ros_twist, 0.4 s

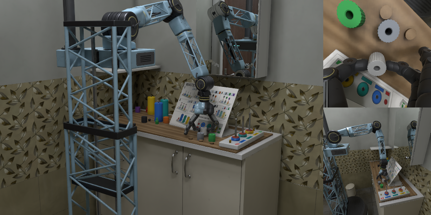R 571 -175 902, -1 0 -100, -46 89 0, 32, tips 0 -29 157, 30 100 174, 0 26 160, -30 101 174. Base. Camera -1349 -1188 1493, 81 55 -20, 56 -83 0

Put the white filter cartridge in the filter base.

twist: {linear: {x: -0.024, y: -0.093, z: 0.103}, angular: {x: 0.02, y: 0.01, z: 0.95}}
gripper: {position: 0.018}
thumb: {thumb_x: 0.000, thumb_y: 0.000, thumb_z: 0.000}
index: {index_x: 0.000, index_y: -0.006, index_z: 0.002}
middle: {middle_x: 0.000, middle_y: 0.000, middle_z: 0.000}
ring: {ring_x: 0.000, ring_y: 0.000, ring_z: 0.000}
cmd_vel: {linear: {x: 0.000, y: 0.000}, angular: {z: 0.000}}
